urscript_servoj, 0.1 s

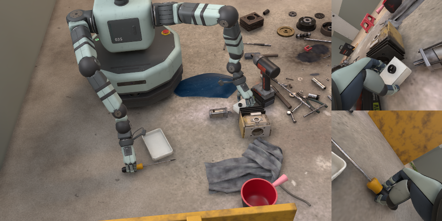R joints 87 -11 26 58 21 21 -10, 623 -11 17, 16 2 -99, 98 11 16, 19, tips 11 12 105, 15 43 106, 4 45 104, -10 45 102. L joints 116 52 -35 106 -32 32 -32, 314 537 39, 0 0 -100, -85 -53 0, 43, tips 13 -12 105, 18 -67 105, 3 -67 105, -11 -67 102. Torso joints 15. Camera 1551 200 1323, -70 -3 -72, 5 99 -9
servoj([1.5099, -0.1875, 0.4505, 1.0168, 0.3690, 0.3664, -0.1779]) # right
rq_move(194) # right
set_thumb([0.011, 0.012, 0.105]) # right
set_index([0.015, 0.043, 0.106]) # right
set_middle([0.004, 0.045, 0.104]) # right
set_ring([-0.010, 0.045, 0.102]) # right
servoj([2.0235, 0.9029, -0.6102, 1.8445, -0.5593, 0.5613, -0.5531]) # left
rq_move(120) # left
set_thumb([0.013, -0.012, 0.105]) # left
set_index([0.018, -0.067, 0.105]) # left
set_middle([0.003, -0.067, 0.105]) # left
set_ring([-0.011, -0.067, 0.102]) # left
set_torso([0.015])

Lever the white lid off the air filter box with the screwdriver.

servoj([1.5071, -0.1879, 0.4480, 1.0209, 0.3704, 0.3791, -0.1758]) # right
rq_move(241) # right
set_thumb([0.015, 0.042, 0.097]) # right
set_index([0.016, 0.027, 0.099]) # right
set_middle([0.004, 0.040, 0.102]) # right
set_ring([-0.010, 0.044, 0.101]) # right
servoj([2.1629, 0.8205, -0.7586, 1.9360, -0.5947, 0.5312, -0.5404]) # left
rq_move(166) # left
set_thumb([0.014, -0.036, 0.099]) # left
set_index([0.018, -0.052, 0.103]) # left
set_middle([0.003, -0.060, 0.104]) # left
set_ring([-0.010, -0.063, 0.102]) # left
